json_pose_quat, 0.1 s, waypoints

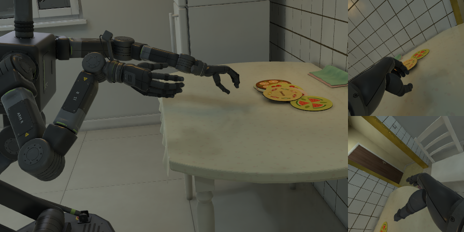R 546 -338 1048, 94 32 -11, 30 -94 -19, 96, tips 15 -12 123, 21 106 124, 4 106 125, -13 107 122, -28 104 102. L 812 142 837, 50 -10 -86, -87 -3 -49, 28, tips 15 -25 124, 21 -68 125, 4 -68 125, -12 -69 122, -27 -71 109. Camera 503 -1451 1333, 3 94 -35, 100 -6 -8
{"right": {"position": [0.546, -0.338, 1.048], "rotation": [0.173, -0.742, -0.050, -0.645], "gripper": 0.096, "thumb": [0.015, -0.012, 0.123], "index": [0.021, 0.106, 0.124], "middle": [0.004, 0.106, 0.125], "ring": [-0.013, 0.107, 0.122], "little": [-0.028, 0.104, 0.102]}, "left": {"position": [0.812, 0.142, 0.837], "rotation": [0.143, -0.685, 0.680, -0.219], "gripper": 0.028, "thumb": [0.015, -0.025, 0.124], "index": [0.021, -0.068, 0.125], "middle": [0.004, -0.068, 0.125], "ring": [-0.012, -0.069, 0.122], "little": [-0.027, -0.071, 0.109]}}

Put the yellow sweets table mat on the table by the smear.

{"right": {"position": [0.546, -0.337, 1.047], "rotation": [0.173, -0.741, -0.054, -0.646]}, "left": {"position": [0.827, 0.174, 0.847], "rotation": [0.155, -0.686, 0.678, -0.213], "gripper": 0.027, "index": [0.021, -0.068, 0.126]}}
